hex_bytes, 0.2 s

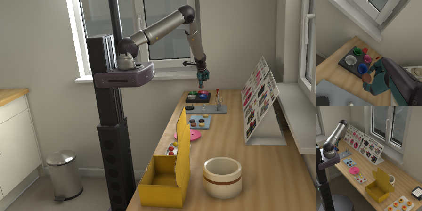R 233 578 2031, -1 100 0, 24 0 97, 16, tips 15 25 125, 15 69 125, 7 44 68, -10 41 61, -22 40 55. Base. Camera 719, -3 32 95, 100 10 0

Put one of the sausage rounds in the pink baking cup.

7F5A5587E800800800FD1800800800800800800800800800800800800800800800800800800
